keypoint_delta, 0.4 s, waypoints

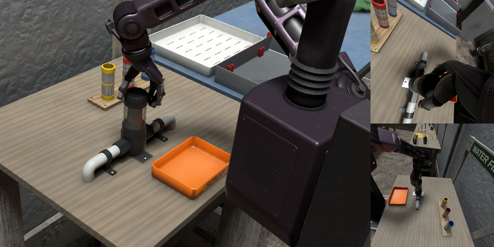R -50 608 1012, -30 94 -17, 82 34 47, 65, tips 13 0 104, 18 78 105, 3 78 105, -11 78 102, -24 80 90. Camera 765, 6 55 83, 99 -11 0

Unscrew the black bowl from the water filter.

R501500500521508512478490489t500512500i500489500m500489500r500489500l500490502
